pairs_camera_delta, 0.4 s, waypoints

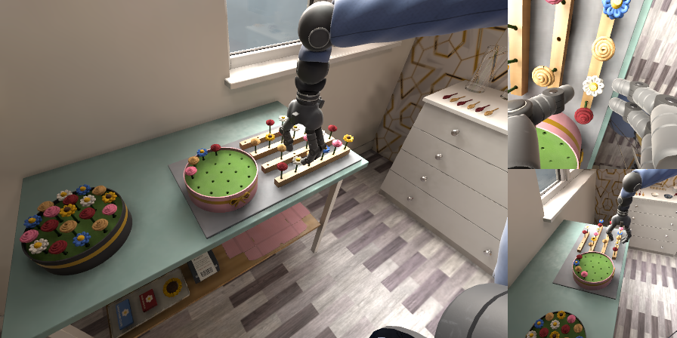R 143 -55 757, 0 73 68, 67 51 -54, 51, tips 0 -37 176, 15 37 178, -15 36 178. Base. Camera 595, 0 -73 -68

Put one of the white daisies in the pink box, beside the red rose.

position x=-1 y=+17 z=+14 rotation rx=+0.0 ry=+0.0 rz=-0.1 grip=-19 thumb thumb_x=+0 thumb_y=+11 thumb_z=+0 index index_x=+0 index_y=-11 index_z=+0 middle middle_x=+0 middle_y=-12 middle_z=+0 | base forward=+0 left=+0 turn_left=+0.0
